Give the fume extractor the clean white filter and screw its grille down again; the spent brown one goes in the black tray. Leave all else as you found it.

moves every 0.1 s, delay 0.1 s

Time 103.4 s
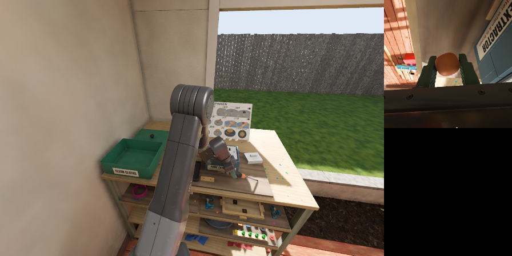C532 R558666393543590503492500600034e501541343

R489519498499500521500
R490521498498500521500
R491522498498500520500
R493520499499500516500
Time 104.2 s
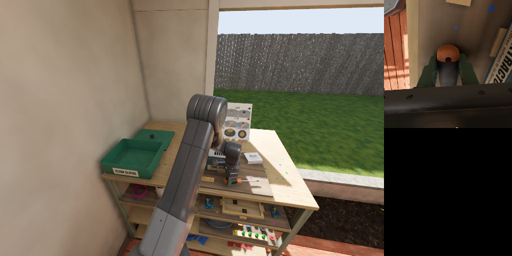C532 R552680393500600501492499600033e511550349

hold
R500502498500500500500
hold
hold
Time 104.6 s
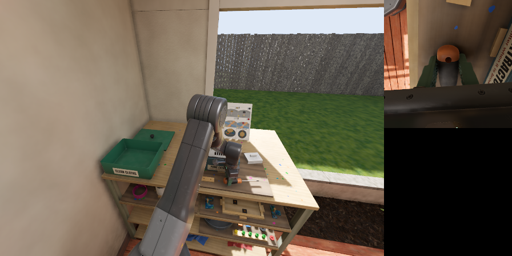C532 R552680393500600501492499600032e512550349

R500499499500500500500
hold
hold
hold
R499499499500500499511
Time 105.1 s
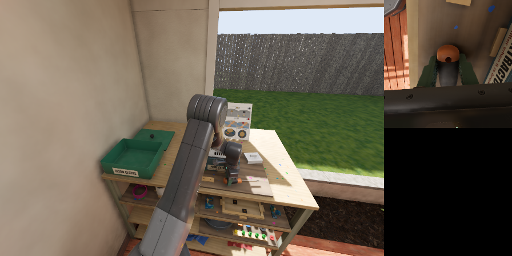C532 R552680392499600501492499600032e512550349

hold
hold
hold
hold
